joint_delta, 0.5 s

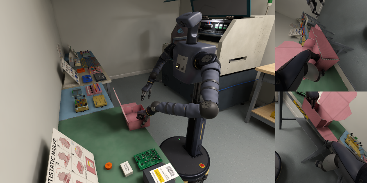R joints -36 61 -14 135 15 -40 32, 297 -246 886, 3 2 -100, 90 42 4, 71, tips 21 33 125, 24 131 110, 4 106 125, -10 40 67, -21 39 60. L joints 51 47 -83 104 57 -34 -35, 496 108 896, 42 4 -91, -5 100 3, 9, tips 13 -34 123, 23 -58 122, 9 -59 123, -10 -43 54, -22 -42 51. Torso joints 813. Base. Camera 790 947 1613, -28 -85 -45, -94 34 -5

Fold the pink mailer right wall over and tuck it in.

R512500494497508496497501t500500500i500503497m500500500r500500500l500500500 L497494491479513506486566t502537502i501462504m498464503r500502512l501502506 B500500500
